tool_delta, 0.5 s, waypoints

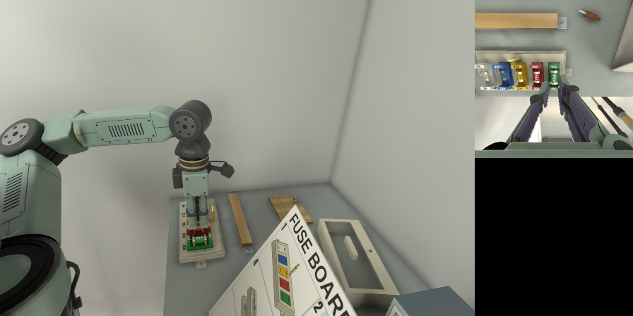R -87 412 474, 0 100 0, 19 0 -98, 16. Base. Camera 524, 1 46 89, 100 -2 0

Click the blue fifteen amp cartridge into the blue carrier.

R500500500500500500500 B520541498
